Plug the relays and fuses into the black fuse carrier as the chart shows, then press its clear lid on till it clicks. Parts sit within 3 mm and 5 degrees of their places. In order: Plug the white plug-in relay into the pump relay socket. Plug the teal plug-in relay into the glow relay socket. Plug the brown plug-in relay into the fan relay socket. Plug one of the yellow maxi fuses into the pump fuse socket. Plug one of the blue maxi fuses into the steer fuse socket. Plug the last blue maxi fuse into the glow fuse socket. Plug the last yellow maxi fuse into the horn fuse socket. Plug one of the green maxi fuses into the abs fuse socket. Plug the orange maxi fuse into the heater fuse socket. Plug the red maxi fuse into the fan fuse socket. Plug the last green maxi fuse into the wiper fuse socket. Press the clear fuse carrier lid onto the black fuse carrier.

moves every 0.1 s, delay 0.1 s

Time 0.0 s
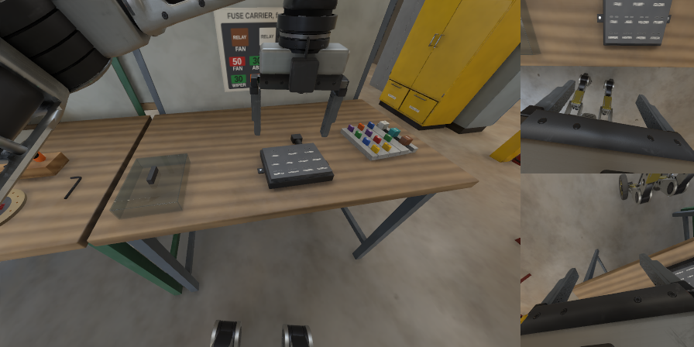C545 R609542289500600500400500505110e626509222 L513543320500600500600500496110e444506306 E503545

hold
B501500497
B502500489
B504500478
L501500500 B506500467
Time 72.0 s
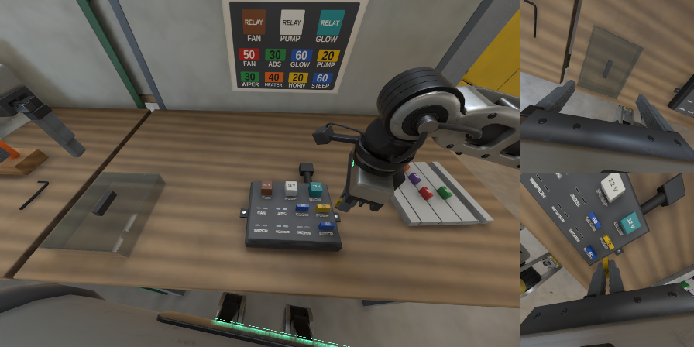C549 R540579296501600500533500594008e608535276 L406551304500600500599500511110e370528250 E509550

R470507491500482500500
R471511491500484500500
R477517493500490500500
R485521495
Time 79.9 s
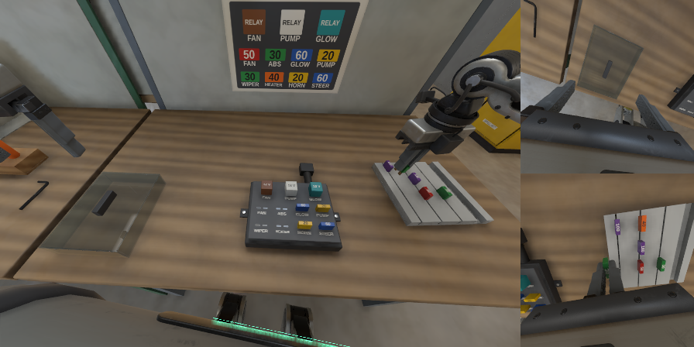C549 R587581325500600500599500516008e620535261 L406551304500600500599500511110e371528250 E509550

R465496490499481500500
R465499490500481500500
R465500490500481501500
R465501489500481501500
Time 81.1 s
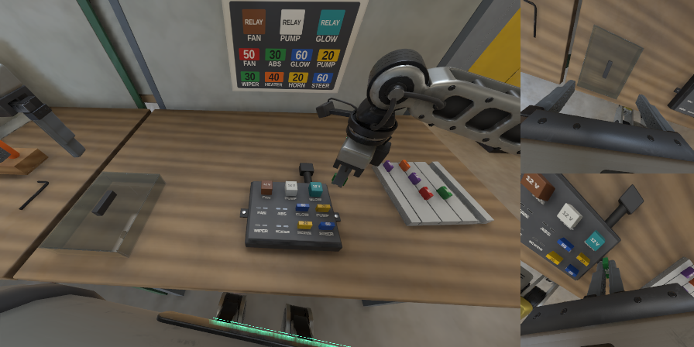C549 R543579312500600500553499585008e606535279 L406551304500600500599500511110e371528250 E509550

R465501490500481500500
R465501490500481500500
R466503490500482500500
R465507490500482500500
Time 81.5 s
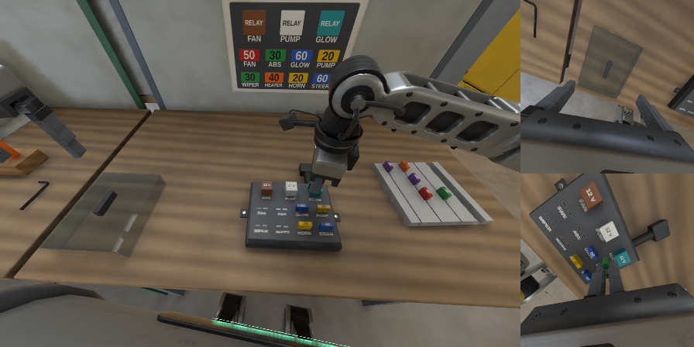C549 R528579307500600500526500596008e596536287 L406551304500600500599500511110e370528250 E509550

R466512490500484501500
R474518492500490501500
R484521495
R492515497
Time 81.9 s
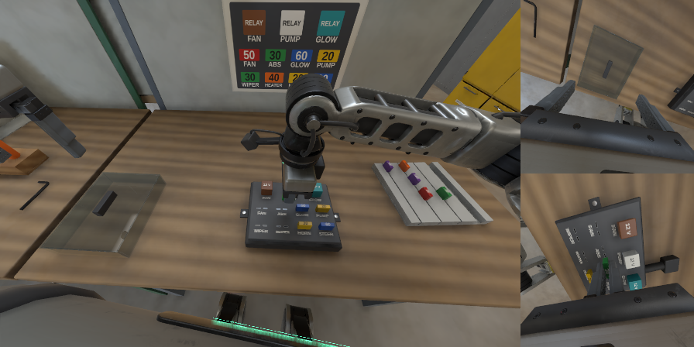C549 R514584303500600500505500600008e585538292 L406551304500600500599500511110e371528250 E509550

hold
R500500500500500500500
hold
R500500500
R500503500
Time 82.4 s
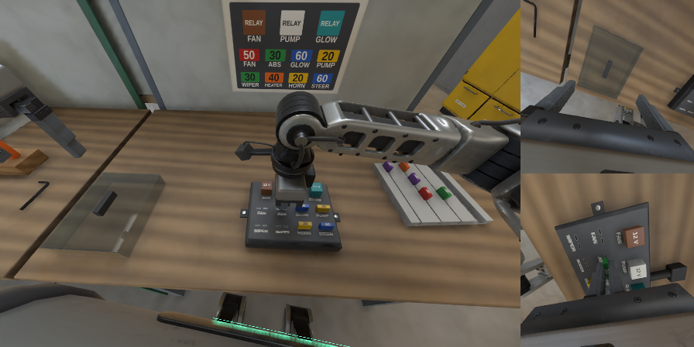C549 R512588303500600500504500600008e583541293 L406551304500600500599500511110e370528250 E509550

R500506500
R500508500
R500509500
R500506500
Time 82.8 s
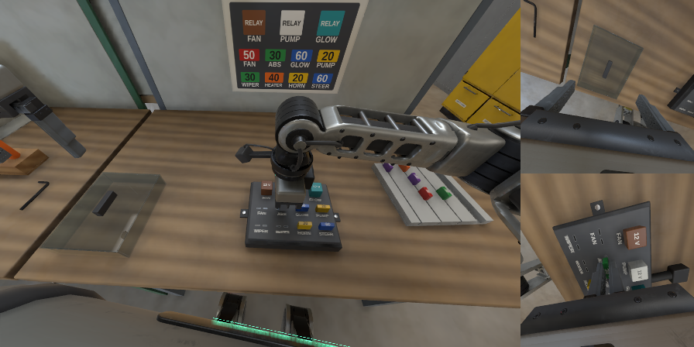C549 R512590303500600500504500600008e583542293 L406551304500600500599500511110e370528250 E509550

R500504500
hold
hold
R500506500
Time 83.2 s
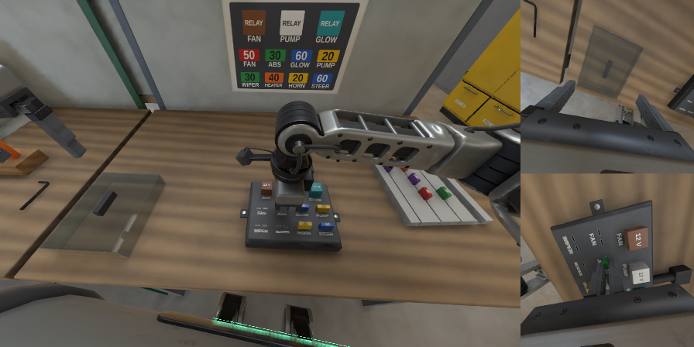C549 R512591303500600500504500600008e583542292 L406551304500600500599500511110e370528250 E509550

R500510500
R500513500
R500513500
R500504500
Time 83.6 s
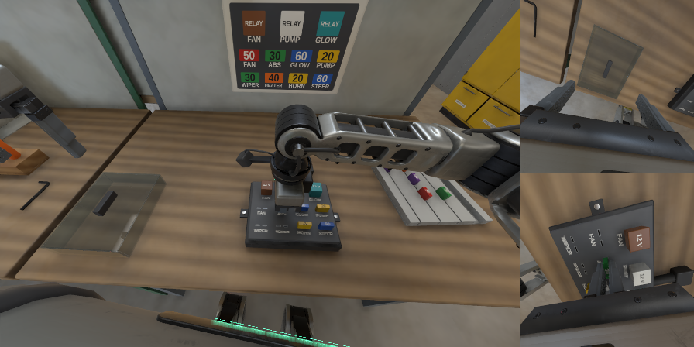C549 R512593303500600501504499600008e583543292 L406551304500600500599500511110e370528250 E509550

R500499500
R500498500
hold
hold
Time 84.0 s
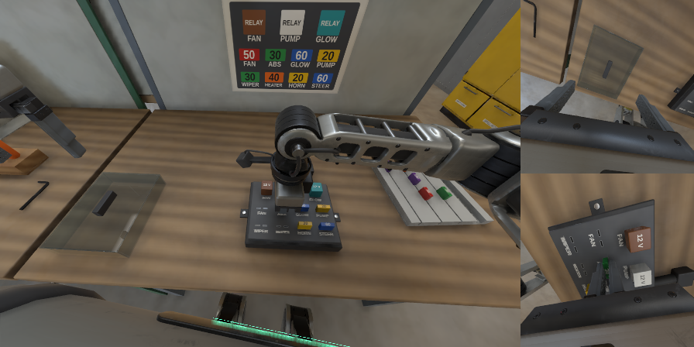C549 R512593302500600500504500600008e583543292 L406551304500600500599500511110e370528250 E509550

hold
R500498500500500500521
hold
hold
hold
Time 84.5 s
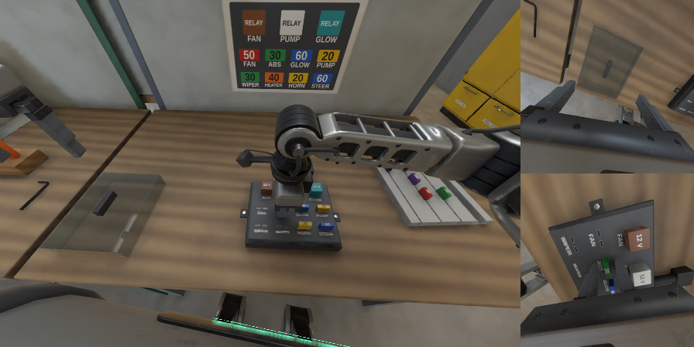C549 R512592303500600500504500600029e583543292 L406551304500600500599500511110e370528250 E509550

R501498500
R507484503500502500500
R515471506500504500500
R527475511500510500500
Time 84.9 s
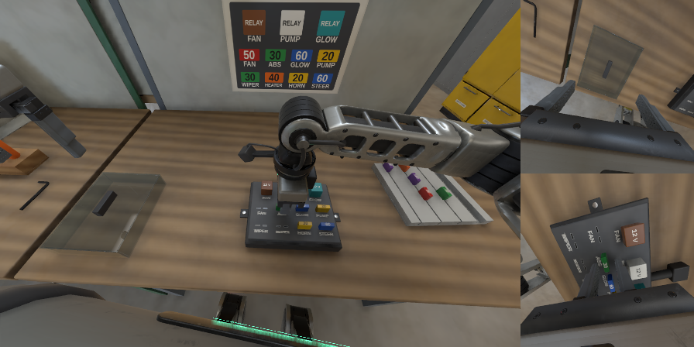C549 R514588303500600500506500600029e584542292 L406551304500600500599500511110e371528250 E509550

R537486514500516500500
R541494516500520500500
R541497516500520500500
R541499517500520500500
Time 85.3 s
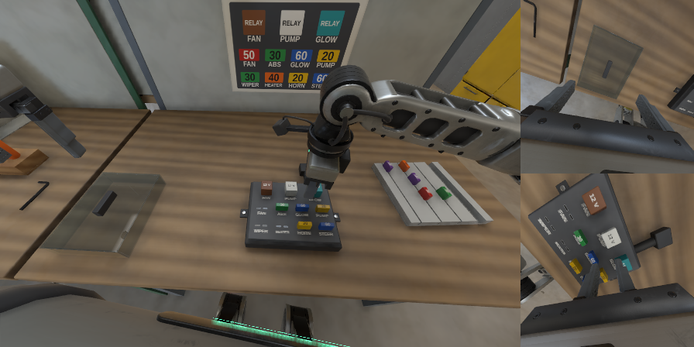C549 R529582309500600500530500595029e595537287 L406551304500600500599500511110e370528250 E509550

R542500516500520500500
R542500516500519500500
R541500516500519499500
R541500516500520499500
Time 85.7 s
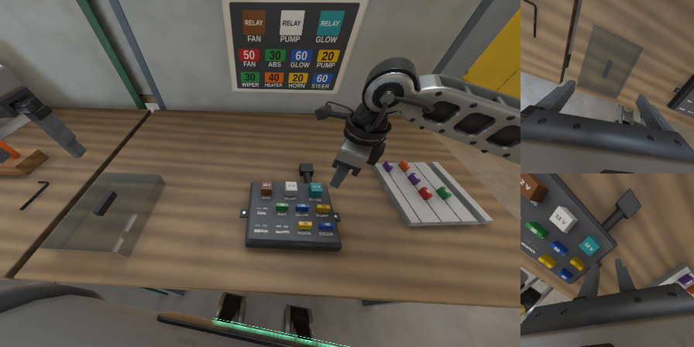C549 R547582316499600500556500583029e606537278 L406551304500600500599500511110e370528250 E509550

R541500517500520500500
R542500517500519500500
R542500516500519500500
R541500516500520500500
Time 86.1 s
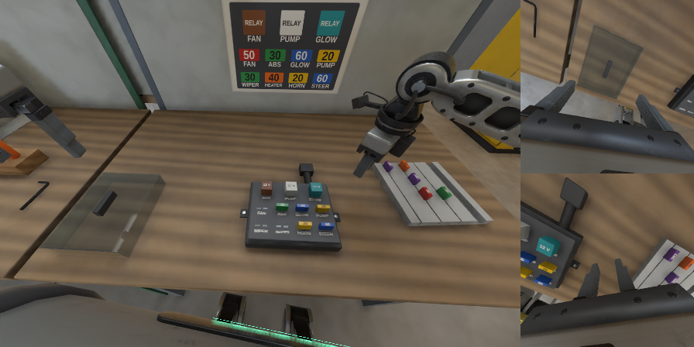C549 R565582323500600500577500563029e613536271 L406551304500600500599500511110e370528250 E509550

R541500516500520499500
R541500516500519499500
R541500516500519500500
R541501517501519500500
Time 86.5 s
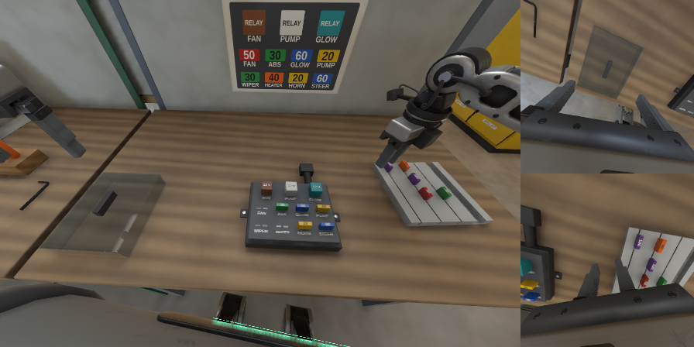C549 R583582330500600499592500538029e616536267 L406551304500600500599500511110e370528250 E509550

R541502517501519499500
R541504516500520499500
R539508515500518500500
R531515512500511500500
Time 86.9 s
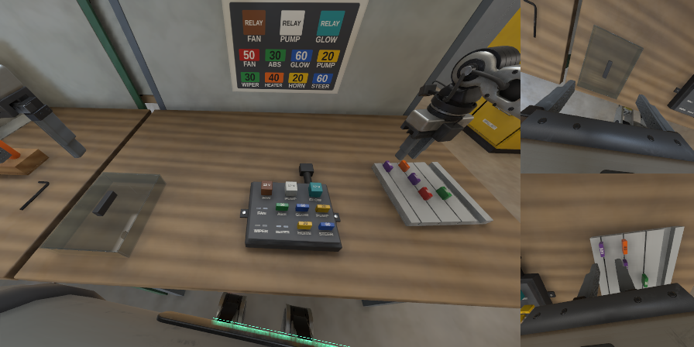C549 R600583337500600500600500510029e616535267 L406551304500600500599500511110e370528250 E509550

R522519509501505499500
R511513505501501499500
hold
hold
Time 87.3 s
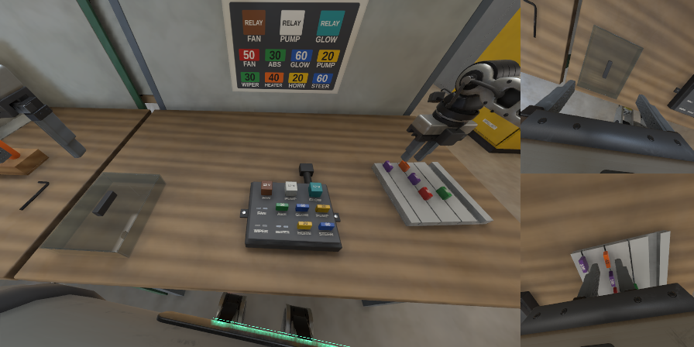C549 R608589340500600500600500503029e614537268 L406551304500600500599500511110e370528250 E509550

hold
R500512499
R500522499
R500522500
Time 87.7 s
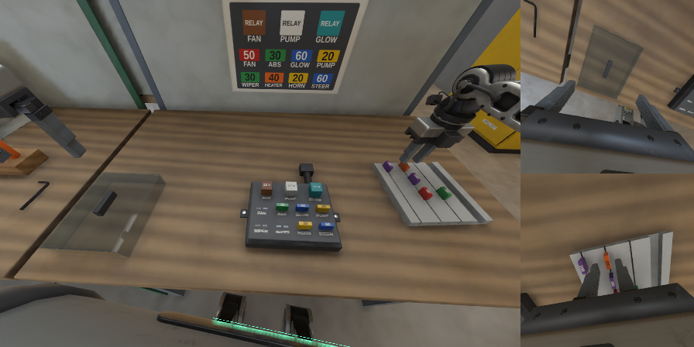C549 R608592340500600500600500503029e614538268 L406551304500600500599500511110e371528250 E509550

R500515500
R500508500
hold
hold
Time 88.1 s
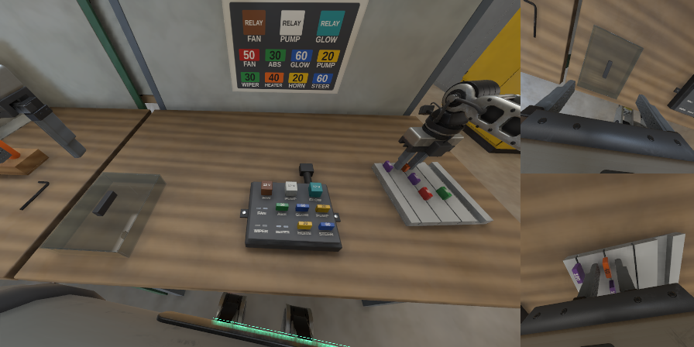C549 R608598340500600500600500503029e614540268 L406551304500600500599500511110e370528250 E509550

R500500500500500500471
hold
hold
hold
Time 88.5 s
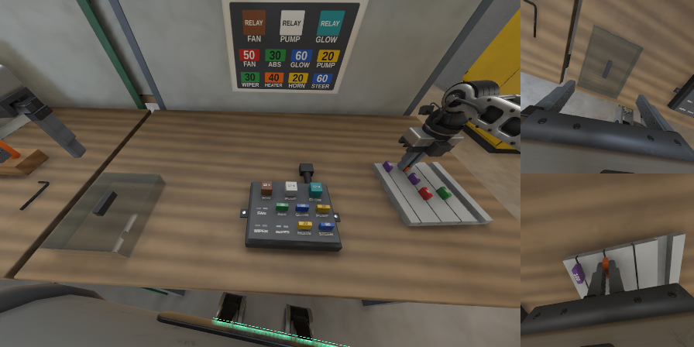C549 R608598340500600500600500503008e614540268 L406551304500600500599500511110e370528250 E509550

R500497500
R499484500
R497470499500499500500
R487462493500495500500
R475463487499491500500
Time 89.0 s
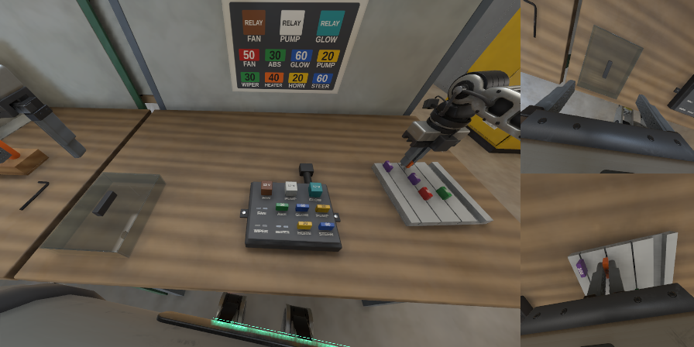C549 R608591340500600501600500504008e615538268 L406551304500600500599500511110e370528250 E509550

R466473483499486500500e505488495
R461484481499483500500
R459493479499481501500
R459498479500481501500
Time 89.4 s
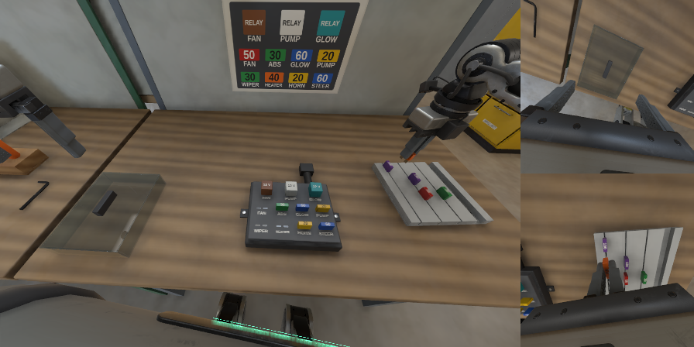C549 R595579334501600500597499522008e617533266 L406551304500600500599500511110e370528250 E509550

R458501479500481501500
R458500479499481500500
R459500479499480500500
R459500480500480500500
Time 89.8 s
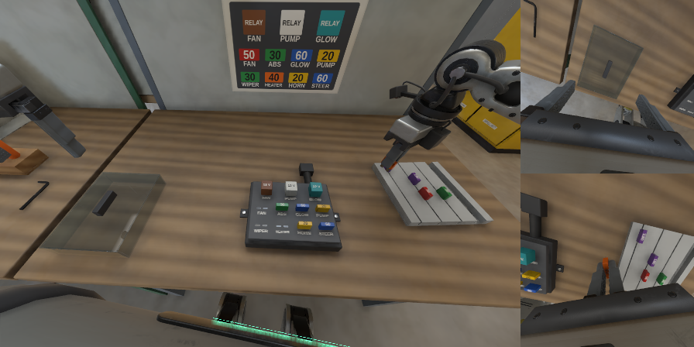C549 R577579325500600500587499549008e617534265 L406551304500600500599500511110e370528250 E509550

R460500480500481501500
R459500479499481501500
R459501479499481500500
R459501480500481500500
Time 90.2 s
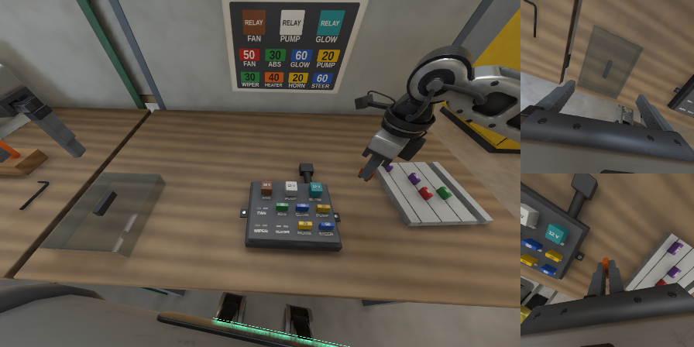C549 R559578316500600500570500572008e614535270 L406551304500600500599500511110e370528250 E509550

R460500480500481500500
R460500480500481500500
R459500480500481500500
R459500479499481501500e475498522
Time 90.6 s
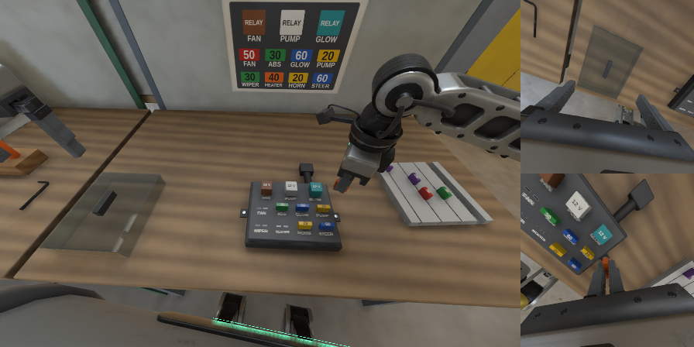C549 R542579307501600500547499588008e607536278 L406551304500600500599500511110e370528250 E509550

R459501479499481501500
R460503480500481500500
R460507480500482500500
R462512481500484500500
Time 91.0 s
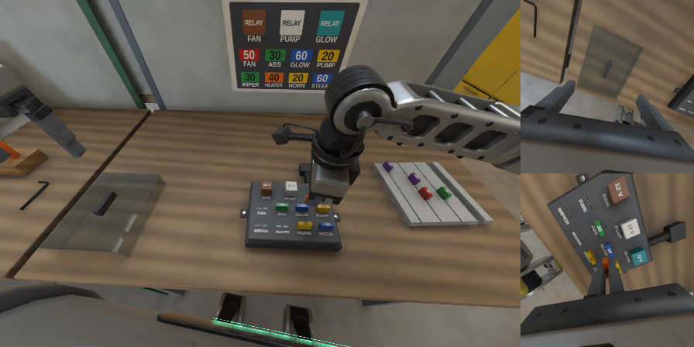C549 R525579298500600500520500598008e595536287 L406551304500600500599500511110e370528250 E509550

R471519485500490501500
R482521491
R492514496
R498505499
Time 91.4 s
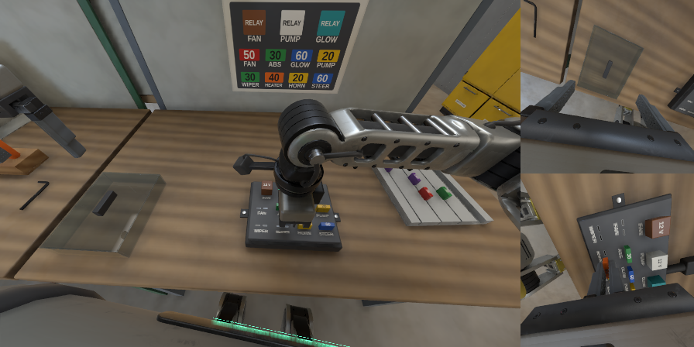C549 R512586292500600500504500600008e584540293 L406551304500600500599500511110e371528250 E509550

hold
hold
R500503501
R500506501
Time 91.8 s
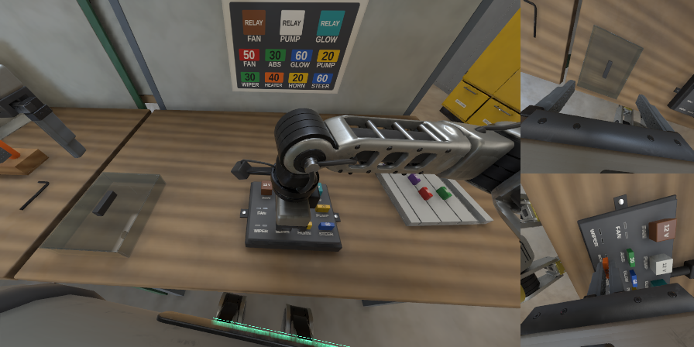C549 R511588291500600500505500600008e583541293 L406551304500600500599500511110e370528250 E509550

R500509500
R501509500
R500506500
R500504500
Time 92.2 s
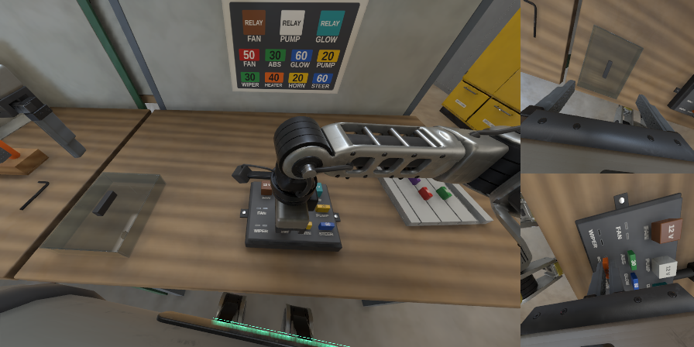C549 R512591292500600500504500600008e584543292 L406551304500600500599500511110e370528250 E509550

hold
hold
R500506500
R500510500
R500513500
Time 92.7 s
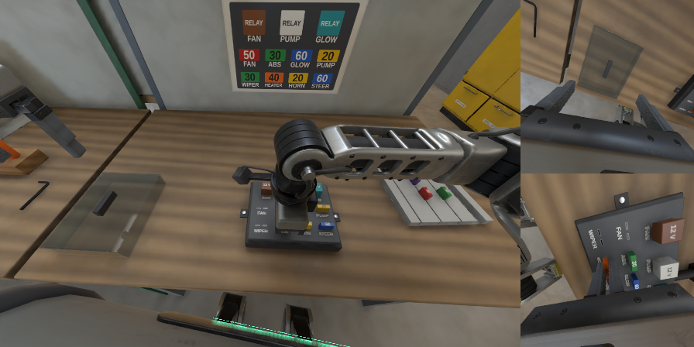C549 R512591292500600500504500600008e584543292 L406551304500600500599500511110e370528250 E509550

R500513500
R500504500
R500499500
R500498500
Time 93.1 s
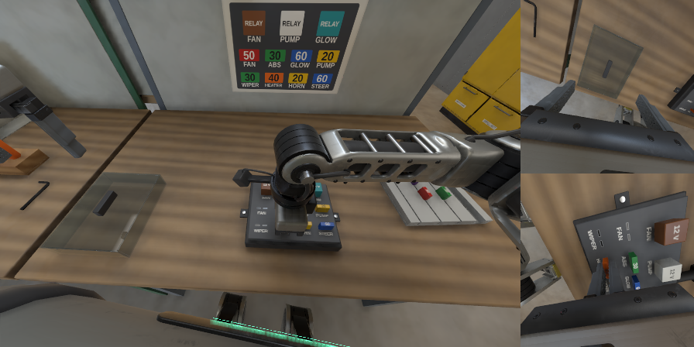C549 R512593292500600500504500600008e584544292 L406551304500600500599500511110e370528250 E509550

hold
hold
hold
R500498500500500500521
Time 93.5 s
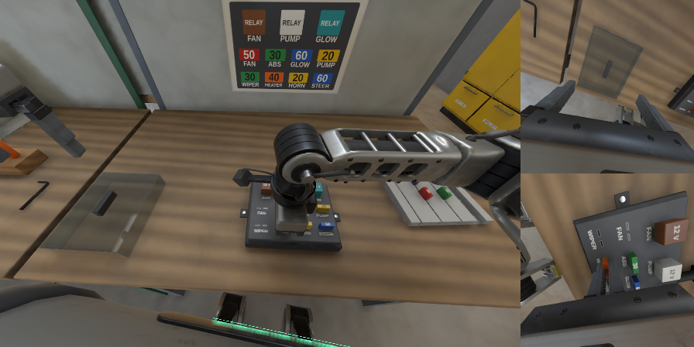C549 R512593291500600500504500600008e584544292 L406551304500600500599500511110e370528250 E509550

hold
hold
hold
R501498500
R507485502500502500500
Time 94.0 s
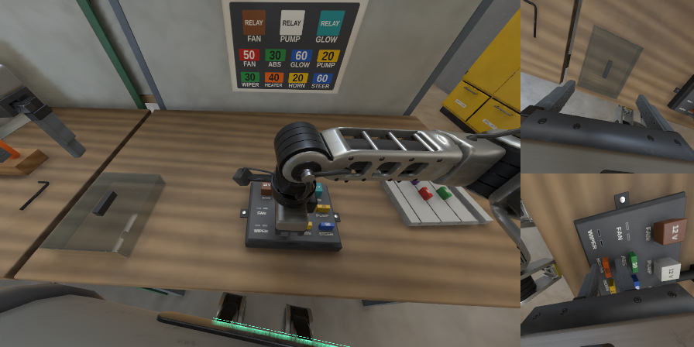C549 R512592292500600500504500600029e584543292 L406551304500600500599500511110e370528250 E509550

R516472504500505500500
R528474507500510500500
R537485509500516500500
R541494510500519500500
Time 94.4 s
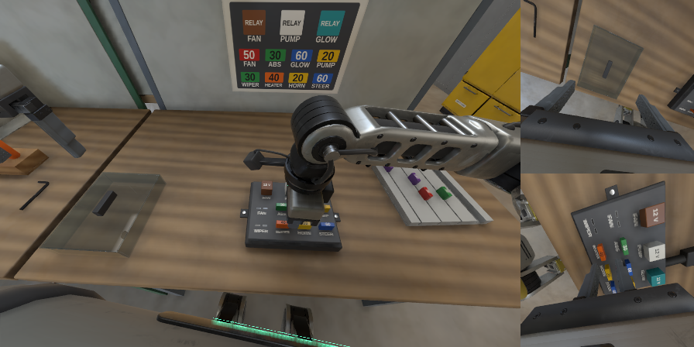C549 R518584293500600500512500599029e590539290 L406551304500600500599500511110e371528250 E509550

R542498510499520499500
R542499510499520499500
R542500510500519500500
R542500510500519500500
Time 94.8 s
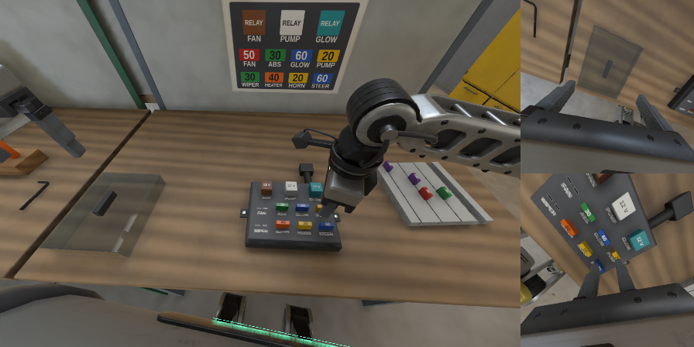C549 R536582298500600500540500592029e605537279 L406551304500600500599500511110e370528250 E509550

R542500510500520500500
R541500510500520499500
R541500510500519499500
R542500511500519500500
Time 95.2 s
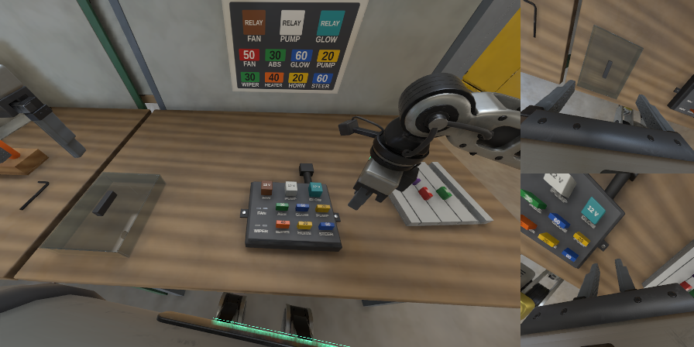C549 R554582302500600500565500576029e616536266 L406551304500600500599500511110e370528250 E509550

R542500511500520500500
R542500510500520499500
R541500510501519499500
R541500510501519500500
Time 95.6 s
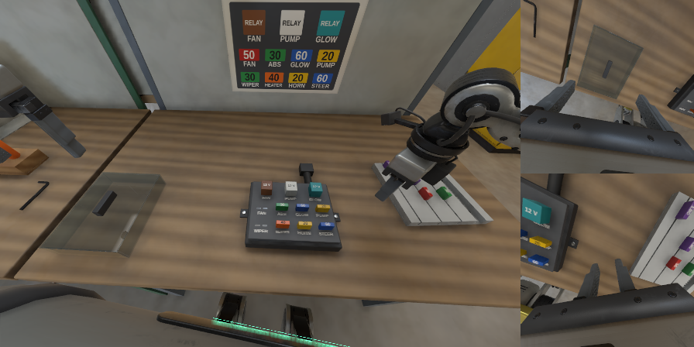C549 R572582306500600499584501554029e622535255 L406551304500600500599500511110e370528250 E509550

R542500510500519500500
R542501510500519500500
R542502510500520499500
R542505510500520499500
